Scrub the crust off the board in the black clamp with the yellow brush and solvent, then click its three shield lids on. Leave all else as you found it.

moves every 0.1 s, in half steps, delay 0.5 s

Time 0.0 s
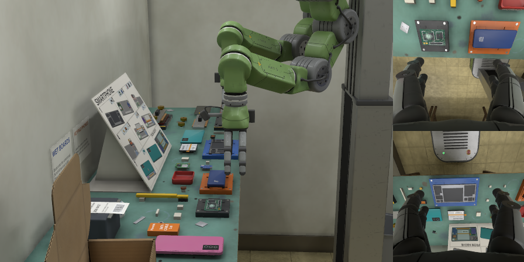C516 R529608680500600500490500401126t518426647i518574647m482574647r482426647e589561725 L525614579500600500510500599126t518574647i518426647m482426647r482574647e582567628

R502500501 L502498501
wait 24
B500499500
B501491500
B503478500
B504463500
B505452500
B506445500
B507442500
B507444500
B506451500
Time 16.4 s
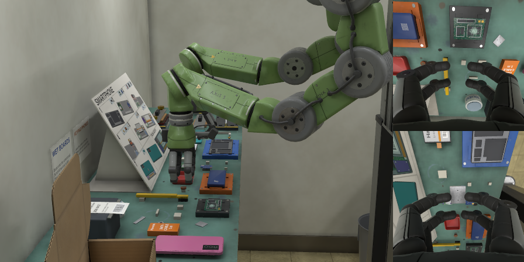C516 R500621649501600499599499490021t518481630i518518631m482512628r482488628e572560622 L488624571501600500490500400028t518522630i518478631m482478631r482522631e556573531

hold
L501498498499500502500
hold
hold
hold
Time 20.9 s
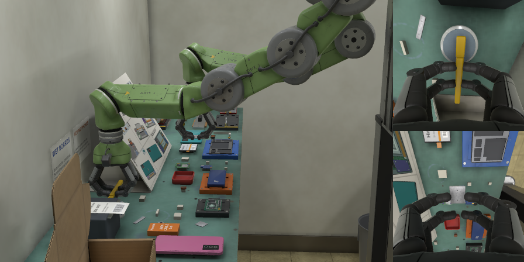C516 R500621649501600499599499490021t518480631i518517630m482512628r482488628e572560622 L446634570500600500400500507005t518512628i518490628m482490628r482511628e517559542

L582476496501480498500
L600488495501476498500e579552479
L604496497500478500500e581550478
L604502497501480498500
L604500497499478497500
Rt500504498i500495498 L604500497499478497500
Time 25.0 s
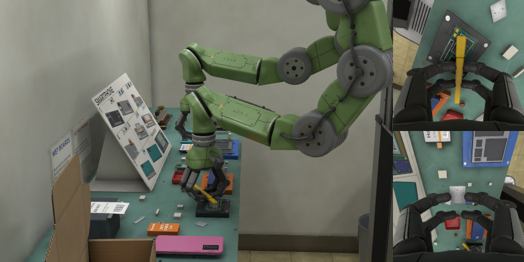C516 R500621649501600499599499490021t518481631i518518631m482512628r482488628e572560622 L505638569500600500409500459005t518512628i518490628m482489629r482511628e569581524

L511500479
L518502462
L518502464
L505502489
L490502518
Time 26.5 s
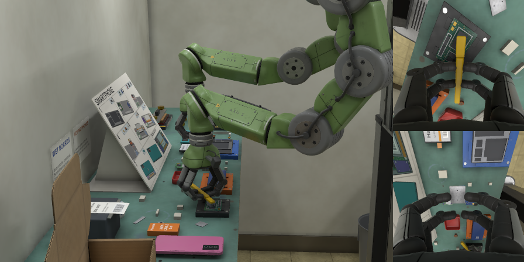C516 R500621649501600499599499490021t518481631i518518631m482512628r482488628e572560622 L503637570500600500409500459005t518512628i518490628m482489629r482511628e567581525

L496500505
L510500476
L518502462
L518502464
L507502490
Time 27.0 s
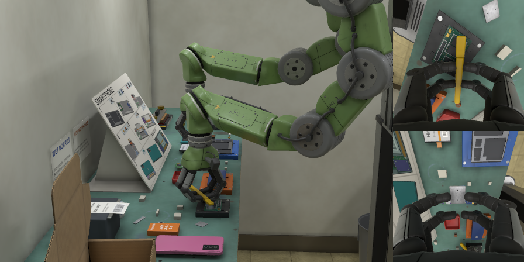C516 R500621649501600499599499490021t518481631i518518631m482512628r482488628e571561622 L501638571500600500409500459005t518512628i518490628m482489628r482511628e563581528

L494500515
L487490516
L486478503
L480470491
L478472486
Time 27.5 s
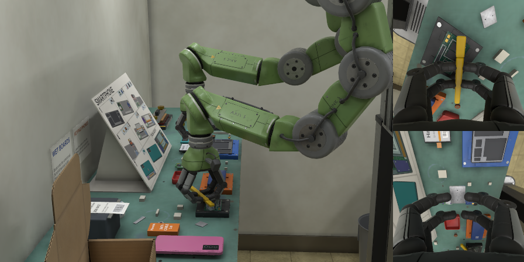C516 R500620649501600499599499490021t518481631i518518631m482512628r482488628e572561622 L502637567500600500409500459005t518512628i518490628m482489628r482511628e567581525

L486482492
hold
L501498498
hold
L500498500
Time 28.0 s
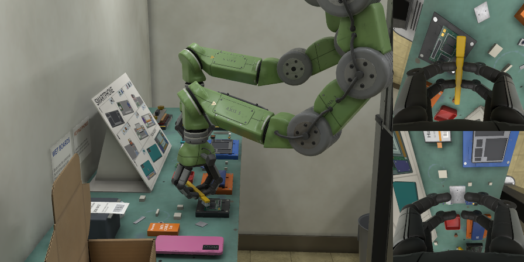C516 R500621649501600499599499490021t518481631i518518631m482512628r482488628e572561622 L498633568500600500409501459006t518512629i518490629m482489628r482511628e562580527

L493492506500492500500
L482486512500480500500
L467486521500460500500
L457494529500438500500
Rt500504497 L445500537500426500500
L441508540500424500500
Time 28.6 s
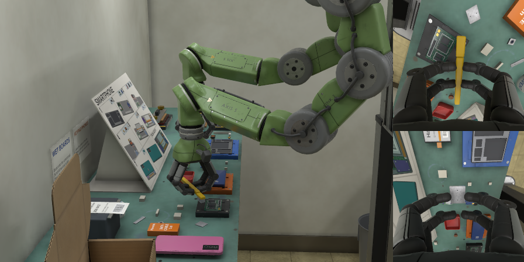C516 R500621649501600499599499490021t518481631i518518631m482512628r482488628e572561622 L496631567500600500409501458006t518512629i518490629m482489628r482511628e561579528

L448518534501428503500
L464528524501434503500
L479536513501444503500
L491538505501456503500
L499532502501474503500
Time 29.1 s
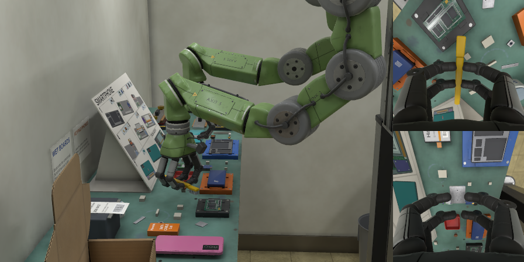C516 R500621649501600499599499490021t518481631i518518631m482512628r482488628e572561622 L485630575501600500440501420006t518512629i518490629m482489628r482511628e548574536

L501520498t500491495i500515492m500516490r500483489
L503510499t500497498i500506498m500506497r500493497
L501504498500500500500t500501500i500501500m500501500r500499500
Li500499500m500499500r500501500
Lt500501499i500499499r500501499
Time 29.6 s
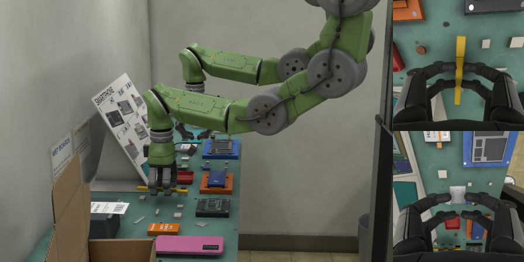C516 R500621649501600499599499490021t518481630i518518631m482512628r482488628e572561622 L477639580500600500488500401006t518512629i518490629m482489628r482511628e543572539

Lt500502499i500498499m500499499r500501499
Lt500503499i500498499m500498499r500502499
Li500498500
L503498499t500501500r500501500
Lt500500501i500497501m500499501r500501501
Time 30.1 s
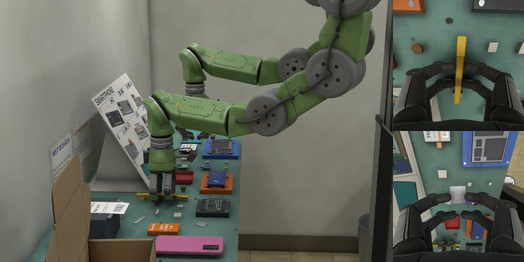C516 R500621649501600499599499490021t518481630i518518631m482512628r482488628e572561622 L477641580500600500490500401010t518514629i518488629m482487629r482513629e543573539

Lm500498502r500502502
Lt500500502
Lt500500501i500498501
hold
hold
L502474496502490505500
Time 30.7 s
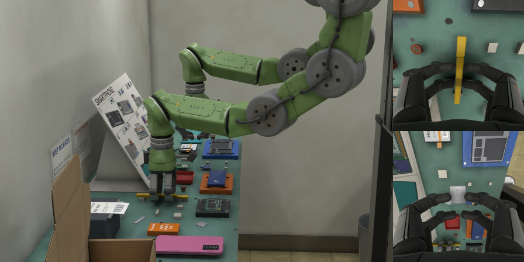C516 R500621649501600499599499490021t518481630i518518631m482512628r482488628e572561622 L477641580500600500490500401015t518517629i518486629m482485628r482515628e543573539

L499454491502480512500t500497500i500502500m500502500r500498500
L494454482502468516500t500497499i500503499m500503499r500497499
L493466471501460518500t500492497i500511495m500511495r500489495
L490478463500458520500t500499499i500502499m500502499r500498499
L485486459498456519500t500494498i500509496m500509496r500491496
L481492453497456518500t500503502i500496503m500496503r500504503
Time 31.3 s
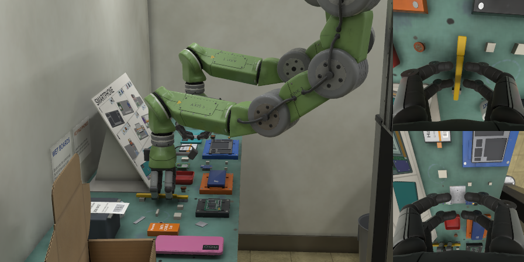C516 R500621649501600499599499490021t518481630i518518631m482512628r482488628e572561622 L477636579496600501497501400017t518516630i518483630m482484630r482516630e545573538

L478498449494456519500
L480500446494456519500
L480498446492456518500
L479500447491456516500
L481502453491456516500
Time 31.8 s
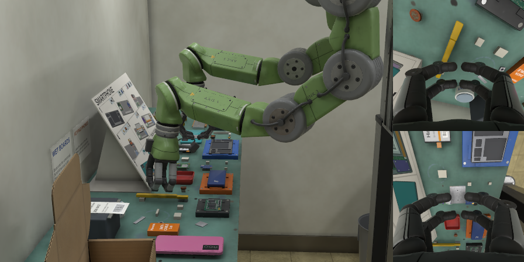C516 R500621649501600499599499490021t518481630i518518631m482512628r482488628e572561622 L473631569479598495536503407002t518510628i518492627m482492627r482508627e552575533

L484504461489458515500
L486508466490460513500
L488512471492466509500
L491520475492472508500
L496514485496484505500
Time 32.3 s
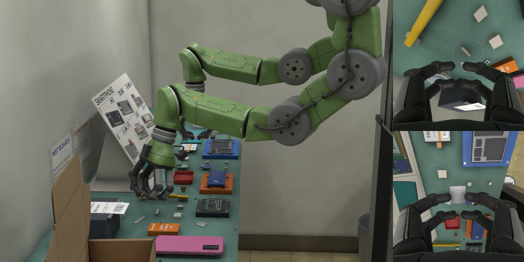C516 R500621649501600499599499490021t518481630i518518631m482512628r482488628e572561622 L466631555470593477570505429012t518514630i518486630m482487630r482513630e553576531

hold
hold
hold
L501498498500500500500
hold
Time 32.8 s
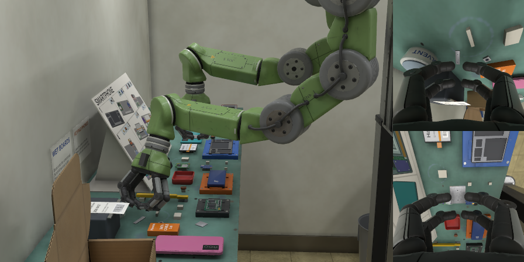C516 R500621649501600499599499490021t518481630i518518631m482512628r482488628e572561622 L463635547471588462587507451012t518514630i518486630m482487630r482513630e549575534

hold
L503500499
Rt500503499i500494497
hold
L502504501
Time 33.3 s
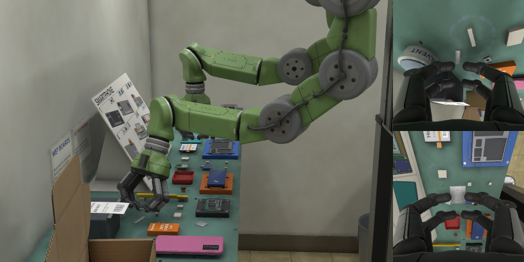C516 R500621649501600499599499490021t518481630i518518631m482512628r482488628e572561622 L463634547471588462587507451012t518514630i518486630m482487630r482513630e549575534

L500516504
L498522504
L499520502
L500516500t500494500i500505500m500505500r500495500
L501512498
L501506498m500505500
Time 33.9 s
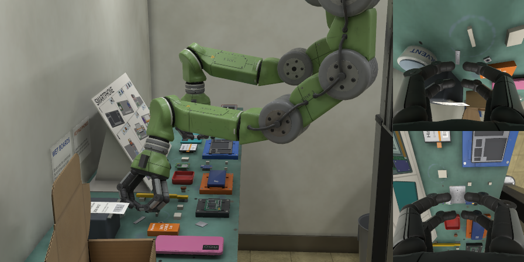C516 R500621649501600499599499490021t518481631i518518631m482512628r482488628e572561622 L463636547471588462587507451012t518514630i518486630m482487630r482513630e549575534

L503506499t500500501i500502500m500505500r500495500
Lt500502501i500500499m500505500r500495500
Lt500501500i500502499m500501499r500500499
Lt500499500i500505498m500503498r500498498
L503504499t500498500i500506498m500504497r500497497
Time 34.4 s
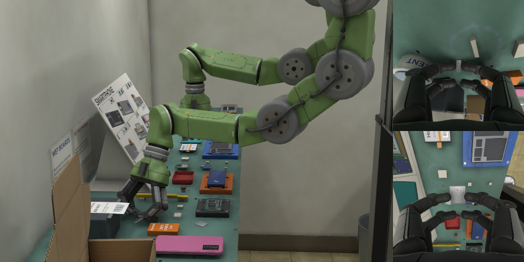C516 R500621649501600499599499490021t518481631i518518631m482512628r482488628e572561622 L463640548471588462587507451004t518509630i518489631m482490630r482510630e548576534

L503504499500500500500r500496498
hold
Lt500497499r500496498
L503498497
L503486497
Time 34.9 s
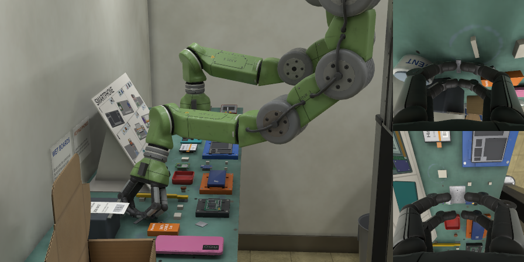C516 R500621649501600499599499490021t518481631i518518631m482512628r482488628e572561622 L462640548471588462587507451004t518510629i518490631m482494630r482507630e548576534

L510468502498496499500
L524456506499490497500t500498499i500503498m500501499r500498499
L548460510499484497500
L575472517499480497500
L595486523500478496500i500504498m500502499
L602494526500478496500t500497499i500505498m500503499r500497499
L603500524498478495500i500505497m500504498
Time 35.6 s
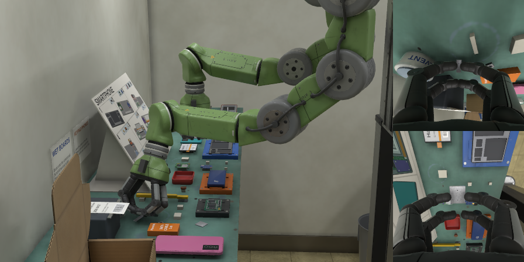C516 R499621649501600499599499490021t518481631i518518631m482512628r482488628e572561622 L464636548473588461588506452004t518510630i518490631m482494630r482507629e549575534

L603500524498478495500t500496498i500506497r500496498
L601502524498476495500m500505498
L597504522498476495500
L581508519500480496500
L560514513500486496500
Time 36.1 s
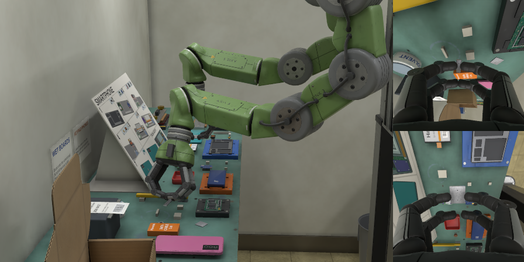C516 R500621649501600499599499490021t518481631i518518631m482512628r482488628e572561622 L486630554482589457595504469004t518510630i518490631m482494630r482506630e559574533

L536514507499490497500
Li500505498m500503498
Lt500497498i500504498m500502499r500498499
L503498499
hold
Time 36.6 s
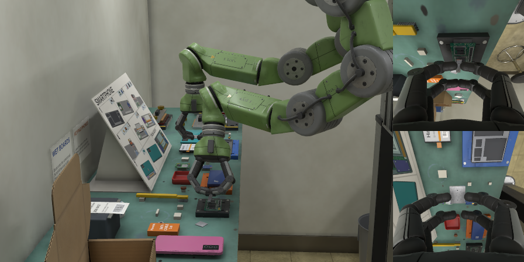C516 R500621649501600499599499490021t518481631i518518631m482512628r482488628e572561622 L510632560493588454599501487004t518510631i518490631m482494630r482506630e565571531

hold
hold
L499502502500502500500
L498506504501504498500
L501508503
